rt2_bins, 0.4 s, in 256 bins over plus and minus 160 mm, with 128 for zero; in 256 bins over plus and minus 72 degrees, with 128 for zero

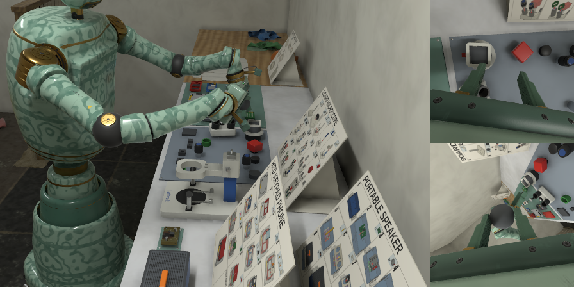R 639 -18 280, 20 93 -31, -45 -19 -87, 41. L 607 268 139, 34 -4 -94, -9 -100 0, 57. Base. Camera 865 -1392 826, -20 87 -44, 97 23 3

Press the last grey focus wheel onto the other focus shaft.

0 128 128 128 128 128 128 183 128 128 128 128 128 128 122 143 66 109
